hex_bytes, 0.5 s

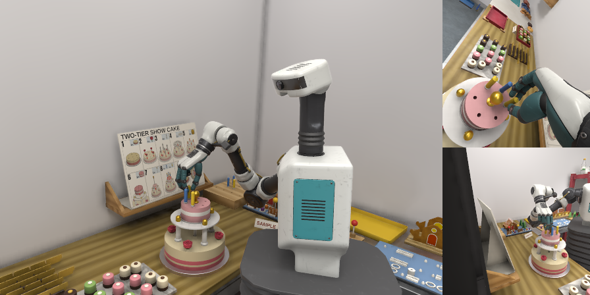R -99 433 1113, -4 100 -4, -84 -5 -54, 12, tips 15 33 124, 24 59 125, 6 60 125, -10 42 57, -22 41 51. Base. Camera 691, 1 25 97, 100 -4 0

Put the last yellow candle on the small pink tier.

7EA80380B800800800DB08007F380D8008008008008008008028028218037F6846800800800
